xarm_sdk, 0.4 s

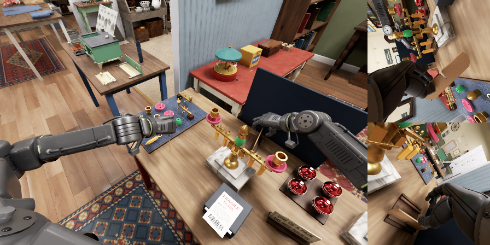R 653 -140 137, 29 1 -96, 40 91 13, 40, tips 13 13 104, 20 66 105, 5 66 105, -8 34 56, -18 33 50. L 516 212 197, 77 26 -58, -28 96 6, 0, tips 13 -32 104, 20 -45 105, 5 -43 105, -9 -36 47, -18 -35 43. Base. Head 18 46. Camera 131 26 650, 66 21 -72, 31 -95 0
right.set_servo_cartesian([653.1, -140.3, 137.2, 172.4, 14.8, 154.0])
right.set_gripper_position(420)
right.move_thumb(12.6, 13.3, 104.1)
right.move_index(19.7, 65.7, 105.1)
right.move_middle(5.1, 65.6, 104.8)
right.move_ring(-8.3, 33.8, 55.9)
right.move_little(-17.9, 33.1, 49.6)
left.set_servo_cartesian([516.3, 211.7, 197.3, 174.5, 54.1, -168.3])
left.set_gripper_position(0)
left.move_thumb(12.7, -32.2, 103.9)
left.move_index(19.8, -44.6, 104.5)
left.move_middle(5.1, -42.5, 105.1)
left.move_ring(-8.9, -36.2, 47.2)
left.move_little(-18.4, -35.3, 42.6)
base.move(0.0, 0.0, 0.0)
head.move(18.0, 46.0)

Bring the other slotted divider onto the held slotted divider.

right.set_servo_cartesian([650.9, -137.0, 119.5, 173.8, 16.6, 157.0])
right.set_gripper_position(423)
right.move_thumb(12.5, 13.0, 104.1)
right.move_index(19.7, 65.9, 104.9)
right.move_ring(-8.4, 34.5, 55.5)
right.move_little(-17.7, 33.1, 49.5)
left.set_servo_cartesian([511.7, 201.8, 188.5, 171.2, 56.2, -172.1])
left.move_thumb(12.4, -43.2, 99.9)
left.move_index(19.1, -40.6, 103.4)
left.move_middle(4.6, -37.1, 102.1)
left.move_ring(-9.1, -36.4, 47.1)
left.move_little(-18.1, -35.3, 42.5)
base.move(0.0, -0.1, 0.0)
